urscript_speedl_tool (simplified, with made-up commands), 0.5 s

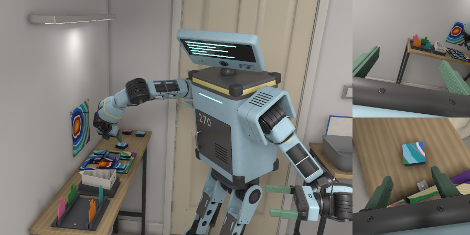R -316 702 1683, 20 75 63, 95 0 -30, 71. L 312 523 838, -98 7 16, 16 -5 99, 110. Base. Camera 782, 2 31 95, 100 -5 0

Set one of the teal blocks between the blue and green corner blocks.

right: speedl(in_tool([0.050, 0.014, 0.089, -0.09, 0.01, 0.13]), a=5)
right: rq_move(91)
left: speedl(in_tool([0.000, 0.000, 0.000, 0.00, 0.00, 0.00]), a=5)
left: rq_move(0)
set_base([0.000, 0.000, 0.000])
